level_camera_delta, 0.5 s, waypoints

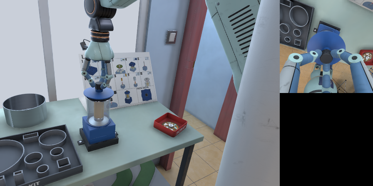R -119 258 623, 0 100 0, 94 0 35, 23, tips 0 -20 146, 17 10 146, -17 10 146. Camera 503, 4 41 91, 99 -10 0

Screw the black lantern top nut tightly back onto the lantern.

R500499500500562499507t500495500i504503500m496502500
